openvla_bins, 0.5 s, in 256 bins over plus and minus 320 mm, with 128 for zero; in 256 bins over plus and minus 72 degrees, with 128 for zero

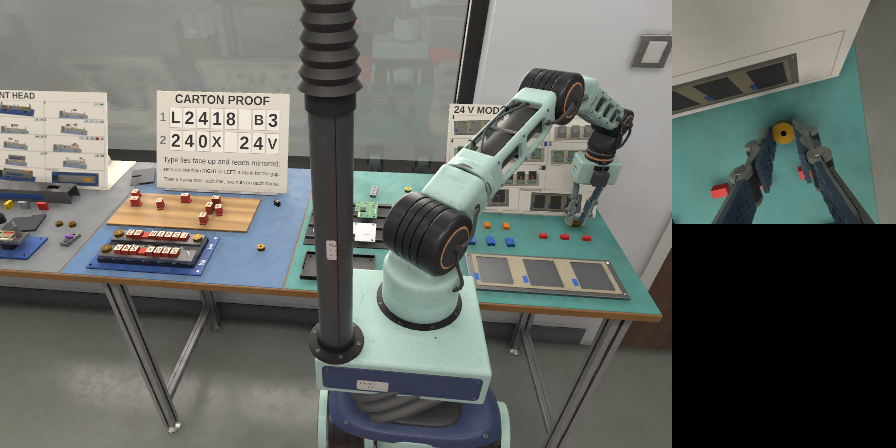R 652 -17 1232, 2 81 59, 99 4 -9, 22. Base. Camera 746, -2 -81 -59

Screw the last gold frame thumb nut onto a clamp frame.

122 97 104 128 126 126 23 128 128 128
